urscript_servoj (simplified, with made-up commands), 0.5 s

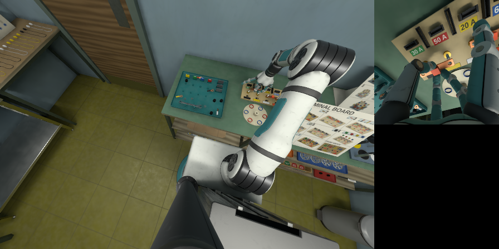R joints 11 50 81 0 50 160, 675 -117 76, -1 0 -100, -99 -16 1, 17, tips 0 -16 147, 100 -32 139, 10 14 147, -9 13 147, -101 -33 139. Torso joints 698. Base. Camera -3 202 818, 35 10 -93, 28 -96 0
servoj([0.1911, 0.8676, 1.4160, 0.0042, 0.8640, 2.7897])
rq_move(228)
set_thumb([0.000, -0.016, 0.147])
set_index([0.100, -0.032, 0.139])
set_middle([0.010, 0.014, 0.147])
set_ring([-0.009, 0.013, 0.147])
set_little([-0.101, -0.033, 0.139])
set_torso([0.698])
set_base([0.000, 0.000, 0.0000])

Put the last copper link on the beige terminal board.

servoj([0.1883, 0.8704, 1.4140, 0.0034, 0.8628, 2.7915])
rq_move(252)
set_thumb([0.000, -0.010, 0.144])
set_index([0.101, -0.033, 0.139])
set_middle([0.008, 0.010, 0.145])
set_ring([-0.008, 0.009, 0.145])
set_little([-0.101, -0.032, 0.139])
